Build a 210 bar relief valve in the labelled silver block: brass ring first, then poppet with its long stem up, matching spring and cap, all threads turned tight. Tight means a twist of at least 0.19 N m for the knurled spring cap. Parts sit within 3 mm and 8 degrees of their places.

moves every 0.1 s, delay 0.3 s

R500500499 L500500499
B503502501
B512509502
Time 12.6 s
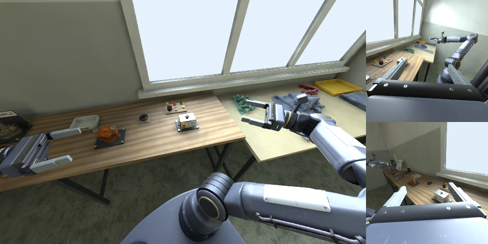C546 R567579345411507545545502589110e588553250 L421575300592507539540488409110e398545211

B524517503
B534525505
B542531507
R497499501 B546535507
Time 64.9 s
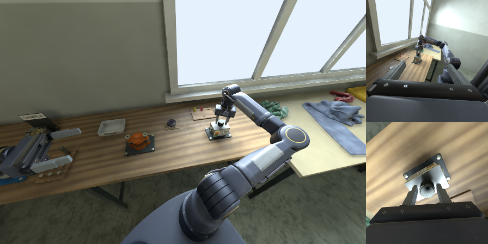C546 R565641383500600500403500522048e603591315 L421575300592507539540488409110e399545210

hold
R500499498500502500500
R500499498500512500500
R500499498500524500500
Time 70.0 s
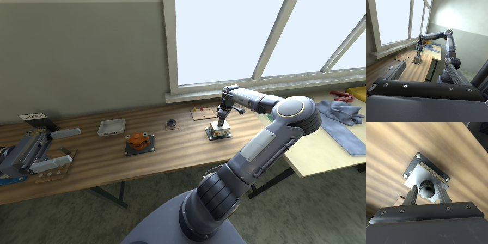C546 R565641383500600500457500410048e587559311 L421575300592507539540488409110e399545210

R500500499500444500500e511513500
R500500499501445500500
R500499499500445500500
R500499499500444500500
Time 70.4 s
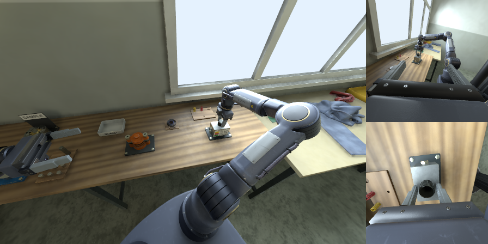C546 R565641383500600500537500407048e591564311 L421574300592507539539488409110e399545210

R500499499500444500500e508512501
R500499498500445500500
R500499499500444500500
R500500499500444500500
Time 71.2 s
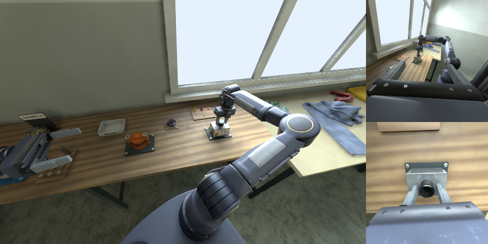C546 R565641383500600500590500544048e599577312 L421575300592507539540488409110e399545210

R500499499500444500500
R500500499500443500500
R499499499500445500500
R500499499500445500500
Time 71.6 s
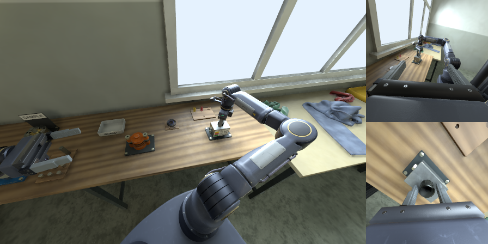C546 R565641383500600500529500596048e602583313 L421575300592507539540488409110e399545210

R500499499500444500500
R500500499500444500500
R499499498500447500500
R500499499500456500500
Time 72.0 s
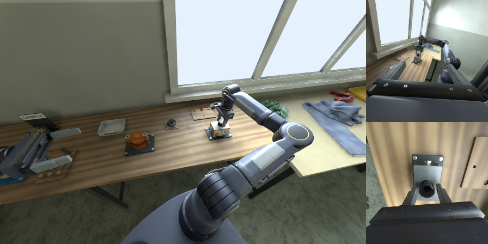C546 R565641383500600500449500586048e603588314 L421575300592507539540488409110e399545210

R500499499500469500500
R500499499500483499500
hold
hold
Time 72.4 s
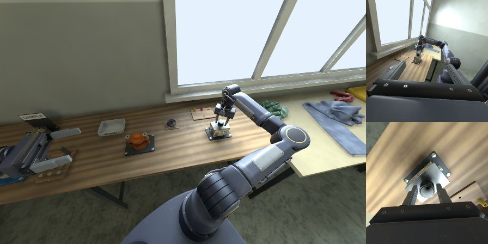C546 R565641383500600500405500532048e603592315 L421575300592507539540488409110e399545210

hold
R500499498500500500476
hold
R500499499
hold
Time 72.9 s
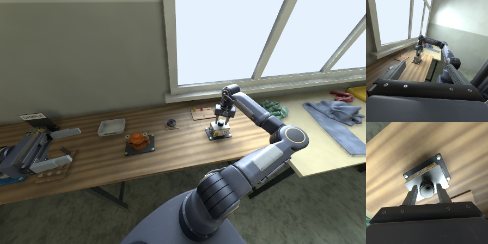C546 R565641383501600500403501523048e603592315 L421575300592507539540488409110e399545210

hold
hold
R500500499500507500500
R500500499500517500500
R500500499500531500500
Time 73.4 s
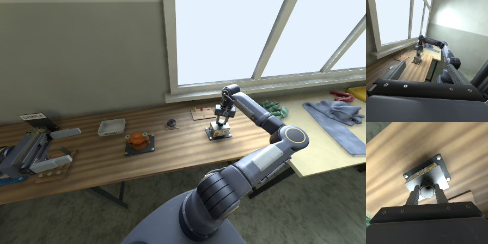C546 R565641383501600500403501523038e603592315 L421575300592507539540488409110e399545210

R500500499501544500500
R500500499501553500500
R501500499501555500500
R501500499501556500500
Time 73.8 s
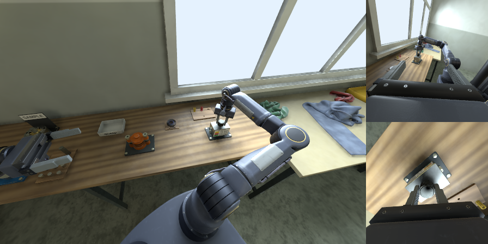C546 R565641383501600500416501554038e603589315 L421575300592507539540488409110e399545210

R501500499501555500500
R501500499501555500500
R501500499501555500500e496484496
R501500499501557500500
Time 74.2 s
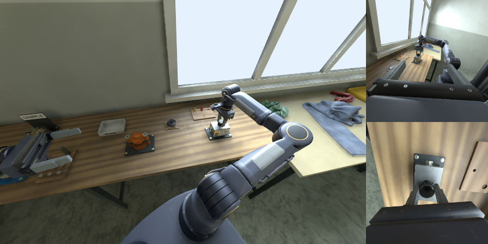C546 R565641383500600500481500598038e602585314 L421575300592507539540488409110e399545210

R501500499501556500500
R501500498501556500500
R501500498500556500500
R500500498500557499500
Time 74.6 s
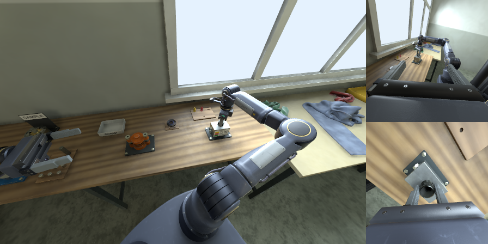C546 R565641383500600500559500581038e600579313 L421575300592507539540488409110e399545210

R500500498500557499500
R500500498500556500500e490483498
R500500498500556500500
R500500498500555500500
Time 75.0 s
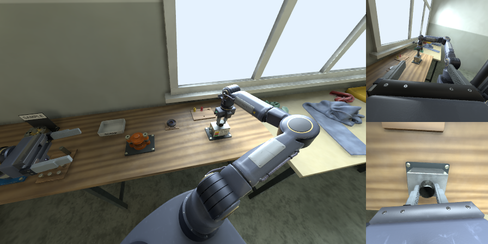C546 R565641383500600500599500512038e598573312 L421575300592507539540488409110e399545210

R500500498500557500500
R500500498500556500500
R500500498500555500500e488485500
R500500498500555500500
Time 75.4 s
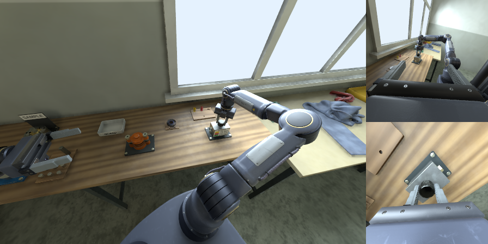C546 R565641383500600501576500435038e593566311 L421574300592507539540488409110e399545210

R500500498500555500500
R500500498500556500500
R500500498500557500500e487487501
R500500499500549500500
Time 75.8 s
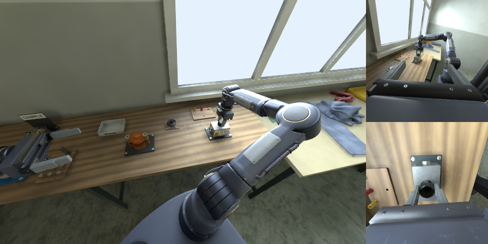C546 R565641383500600500505500400038e589561311 L421574300592507539540488409110e399545210

R500500499500538500500
R500500499500524500500
R500500499500511500500
R500500499500503500500
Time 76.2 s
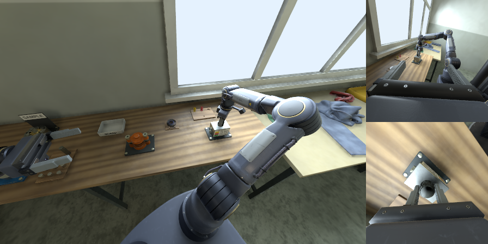C546 R565641383500600500434500425038e584556311 L421575300592507539540488409110e399545210

hold
hold
R500500499500500500510
hold
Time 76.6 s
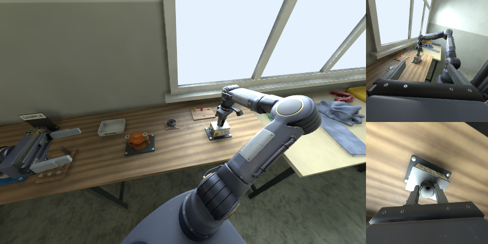C546 R565641383500600500423500436038e584556311 L421575300592507539540488409110e399545210

hold
hold
R500499499500493500500
R500499499500482500500
R500499499500469500500e505504500
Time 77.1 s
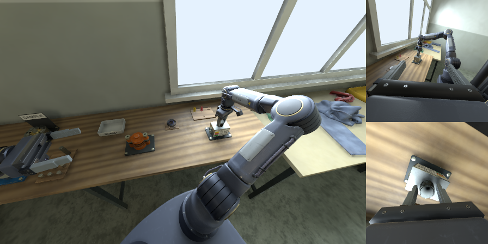C546 R565641383500600500423500436048e584556311 L421575300592507539540488409110e399545210

R500499499500456500500
R500499499500447500500
R501499499500445500500e511512499
R501499499500445500500
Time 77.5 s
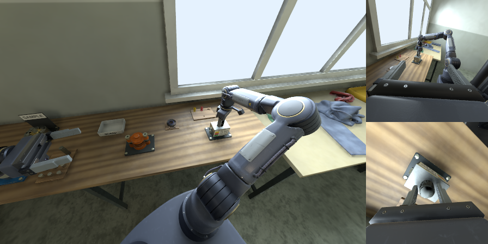C546 R565641383500600500449500414048e586558311 L421575300592507539540488409110e399545210

R500499499500444500500
R500499499500443500500e510512500
R500499499500444500500
R499499499500445500500
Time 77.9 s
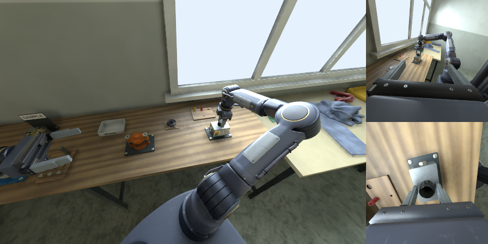C546 R565641383500600500526500404048e592564311 L421574300592507539540488409110e399545210

R500499499500444500500
R500499499500445500500
R500500499500445500500e507513501
R500500498500444500500
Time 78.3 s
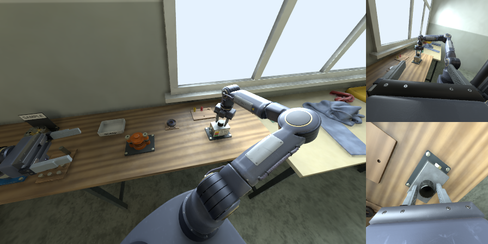C546 R565641383500600500589500455048e596570312 L421575300592507539540488409110e399545210

R500499498500444500500
R500499499500444500500
R500499499500445500500
R500499499500445500500
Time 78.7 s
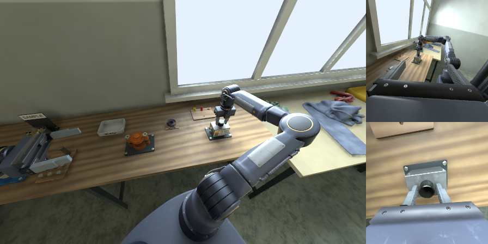C546 R565641383500600500594500535048e599576312 L421574300592507539540488409110e399545210

R500499499500445500500
R500499499500444500500
R500500499500444500500
R500500499500444500500
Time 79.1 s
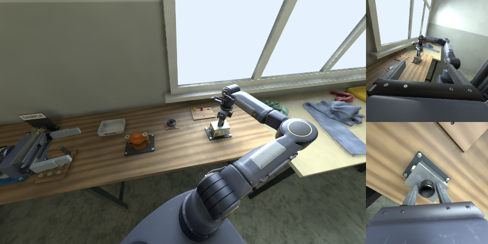C546 R565641383500600500539500592048e601582313 L421574300592507539540488409110e399545210

R499499499500444500500
R500499499500445499500
R500499499500443500500
R500499498500449500500
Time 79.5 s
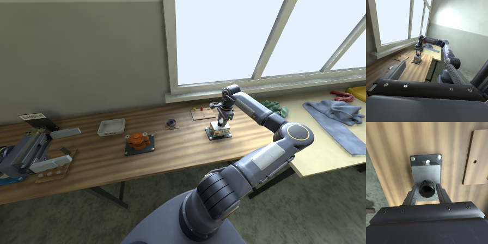C546 R565641383500600500459500591048e603588314 L421574300592507539540488409110e399545210

R500499499500461500500
R500499499500476499500
hold
R500499499500498500500
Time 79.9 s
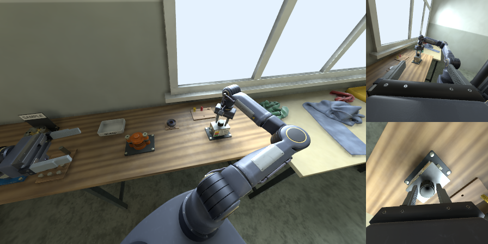C546 R565641383500600501407500537048e604592315 L421574300592507539540488409110e399545210

hold
R500499498500500500500
R500499498500500500477
R500499499
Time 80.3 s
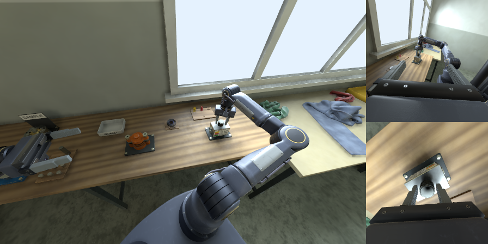C546 R565641383500600500403500523048e604592315 L421574300592507539540488409110e399545210

hold
hold
hold
hold
R500499499500506500500
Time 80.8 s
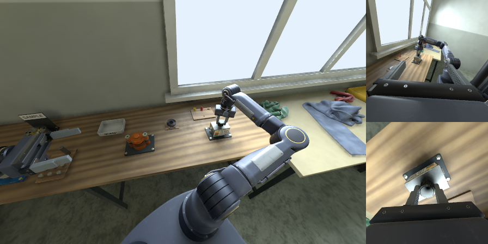C546 R565641383500600500403500523037e604592315 L421574300592507539540488409110e399545210

R500499499500517500500
R500499499500531500500
R500499499500545500500
R500499499500553500500
R500499499500556500500
